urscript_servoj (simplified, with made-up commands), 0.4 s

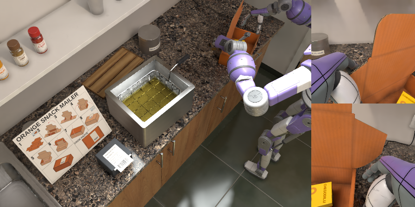R joints 28 29 -20 114 36 -76 43, 462 -117 1003, -1 43 -90, 100 -4 -3, 87, tips 15 -4 125, 21 98 126, 4 98 125, -13 99 122. L joints 55 63 -56 116 60 -43 66, 461 140 1065, 2 -60 -80, -100 -2 0, 71, tips 15 -7 125, 21 -99 126, 4 -87 125, -12 -87 121. Torso joints 536. Base. Camera -24 1239 2234, 37 -41 -83, -75 -66 -1
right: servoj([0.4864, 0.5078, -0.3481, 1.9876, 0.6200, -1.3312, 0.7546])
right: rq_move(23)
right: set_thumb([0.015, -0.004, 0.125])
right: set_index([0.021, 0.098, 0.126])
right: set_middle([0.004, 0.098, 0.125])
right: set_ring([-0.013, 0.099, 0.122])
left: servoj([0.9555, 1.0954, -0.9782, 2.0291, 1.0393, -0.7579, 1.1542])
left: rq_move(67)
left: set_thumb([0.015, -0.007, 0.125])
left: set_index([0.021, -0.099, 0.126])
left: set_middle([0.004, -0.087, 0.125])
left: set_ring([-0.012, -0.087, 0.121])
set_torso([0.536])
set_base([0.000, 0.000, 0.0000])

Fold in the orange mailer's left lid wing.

right: servoj([0.4456, 0.5119, -0.3409, 2.0160, 0.5832, -1.2685, 0.7462])
right: rq_move(66)
right: set_thumb([0.008, 0.005, 0.126])
right: set_index([0.020, 0.098, 0.126])
right: set_middle([0.004, 0.099, 0.125])
left: servoj([1.0417, 1.0129, -0.9875, 1.8838, 1.1278, -0.7874, 1.0466])
left: rq_move(114)
left: set_thumb([0.016, -0.023, 0.124])
left: set_index([0.020, -0.089, 0.128])
left: set_middle([0.004, -0.081, 0.125])
left: set_ring([-0.012, -0.086, 0.121])
set_torso([0.535])
set_base([0.000, 0.000, -0.0002])
